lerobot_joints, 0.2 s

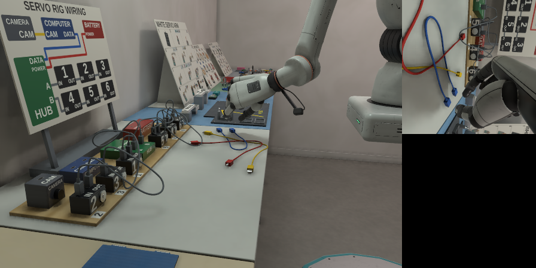R joints -16 22 144 56 -58 -59, 557 -26 68, 35 -70 -62, 89 45 0, 3, tips 30 46 177, 30 88 178, 8 53 98, -14 52 85, -30 52 79. Torso joints 584. Base. Camera 407 1161 344, 22 -94 -28, -97 -23 1
{"j1.pos": -15.5, "j2.pos": 21.9, "j3.pos": 144.3, "j4.pos": 56.4, "j5.pos": -57.7, "j6.pos": -59.4, "grip.pos": 3, "thumb_x.pos": 30.1, "thumb_y.pos": 45.5, "thumb_z.pos": 176.8, "index_x.pos": 29.8, "index_y.pos": 87.9, "index_z.pos": 177.6, "middle_x.pos": 7.9, "middle_y.pos": 52.5, "middle_z.pos": 97.7, "ring_x.pos": -13.9, "ring_y.pos": 52.2, "ring_z.pos": 85.1, "little_x.pos": -30.0, "little_y.pos": 52.2, "little_z.pos": 79.4, "t1.pos": 584.1, "forward.pos": 0.0, "left.pos": 0.0, "turn_left.pos": 0.0}

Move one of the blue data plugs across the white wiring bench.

{"j1.pos": -15.9, "j2.pos": 23.7, "j3.pos": 143.8, "j4.pos": 57.7, "j5.pos": -59.9, "j6.pos": -58.8, "grip.pos": 3, "thumb_x.pos": 30.5, "thumb_y.pos": 45.9, "thumb_z.pos": 176.8, "index_x.pos": 29.8, "index_y.pos": 88.1, "index_z.pos": 177.6, "middle_x.pos": 7.9, "middle_y.pos": 52.6, "middle_z.pos": 97.7, "ring_x.pos": -14.0, "ring_y.pos": 51.5, "ring_z.pos": 85.7, "little_x.pos": -29.1, "little_y.pos": 52.3, "little_z.pos": 79.4, "t1.pos": 583.9, "forward.pos": 0.2, "left.pos": -0.1, "turn_left.pos": 0.0}
